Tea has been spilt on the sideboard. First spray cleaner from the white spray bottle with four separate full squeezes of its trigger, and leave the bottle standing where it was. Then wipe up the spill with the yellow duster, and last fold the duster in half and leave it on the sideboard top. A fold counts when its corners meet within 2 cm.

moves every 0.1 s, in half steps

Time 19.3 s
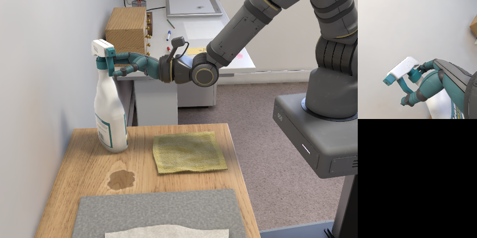C530 R458586456415500447447500585075t513497604i518586605m504584605e566533452

Ri500494500
Ri500496500
Rt500501500
Rt500495500i500505500m500505501
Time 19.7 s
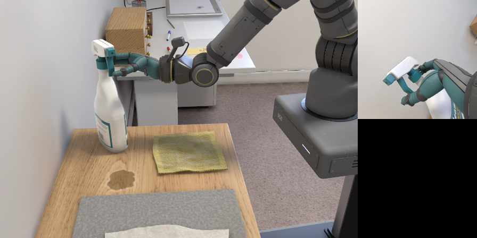C530 R459586456415500447447500585071t513498604i518581605m504581605e566533452

Rt500492499i500508499m500508501
Ri500507499
hold
hold
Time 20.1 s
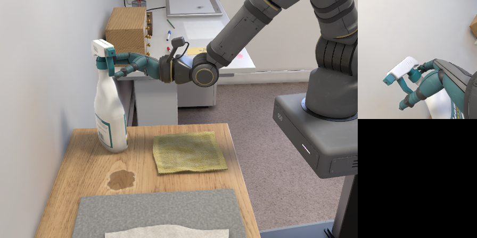C530 R459586456415500447447500585081t513490603i518589604m504589606e566533452

hold
hold
hold
R504500505
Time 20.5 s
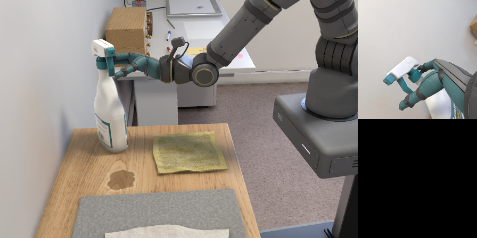C530 R459586456415500447447500585081t513490603i518589604m504589606e566533452

R514500510
R532500523
R553498534
R561498540
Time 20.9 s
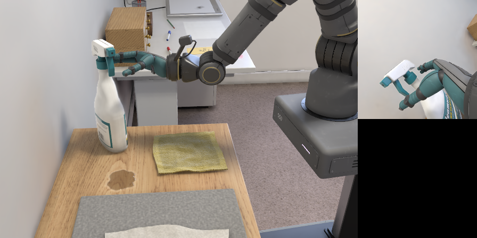C530 R464586459415500447447500585081t513490603i518589604m504589606e568531454

R555500535
R537500525
R520500514
hold
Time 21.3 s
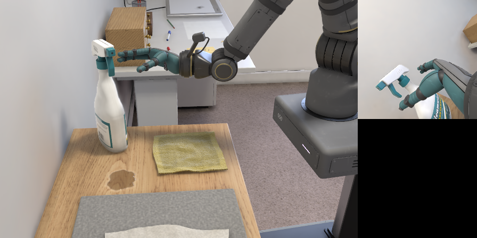C530 R470586463415500447447500585081t513490603i518589604m504589606e571528458

hold
hold
hold
R498502501
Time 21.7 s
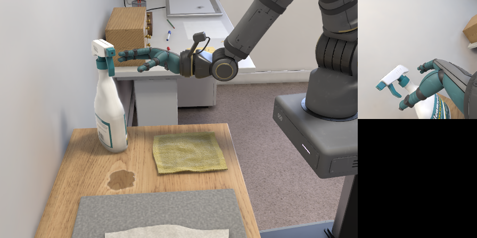C530 R470586463415500447447500585081t513490603i518589604m504589606e571528458

R497506503503500497500
R496512506510502492500
R495520510519506487500
R495532515527508482500e498498505
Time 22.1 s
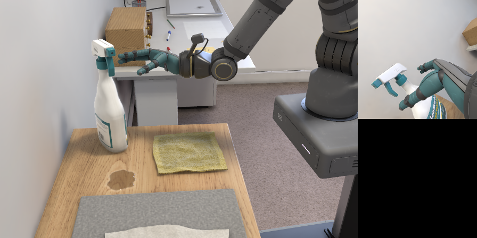C530 R470588464415507448448497585081t513490603i518589604m504589606e571528458

R496542518535508475500e495498510
R497554520542508468500e495498517
R499562522549506459500e496496518
R503572520553502453500e497496520
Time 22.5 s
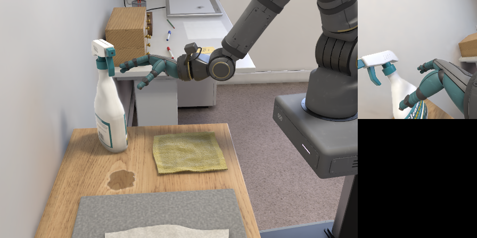C530 R469598467416533457450486586081t513490603i518589604m504589606e570528460

R509576518560496447500e495496523
R518582515561488440500e495496523
R526584508562478435500e498494524
R534584501561468433500e499494526
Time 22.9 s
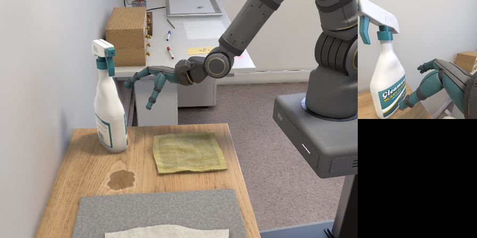C530 R473612470435570469439476576081t513490603i518589604m504589606e569527463

R542578491559456432500e499496528
R547570483555446434500e501494527
R552560473550434438500e503494527
R553550464543424442500e503494527
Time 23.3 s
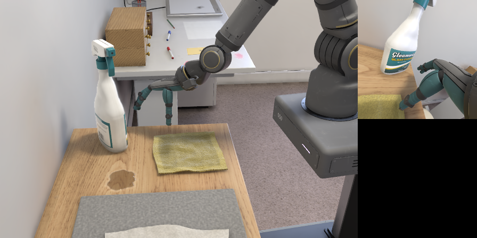C530 R482624468472594481413484547081t513490603i518589604m504589606e569526468

R555536457537416450500e505496526
R553522451529410458500
R550510450525406468500e508494523
R546500450519406476500e507496521
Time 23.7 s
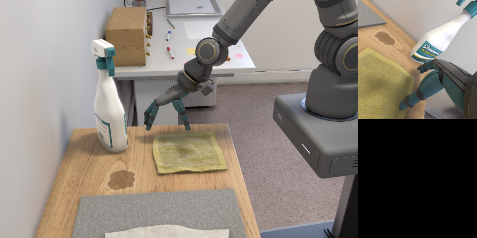C530 R491629460502600492400502500081t513490603i518589604m504589606e570525472

R539490448512408487500e507496519
R532482448507410495500e507496519
R527478452503416501500
R522474456500422506500
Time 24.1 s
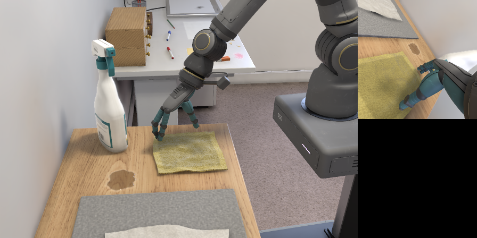C530 R496627453507600499409506458081t513490603i518589604m504589606e572524475

R516474462499432509500
R512474468498442511500
R510478475498454511500
R506482481497464510500
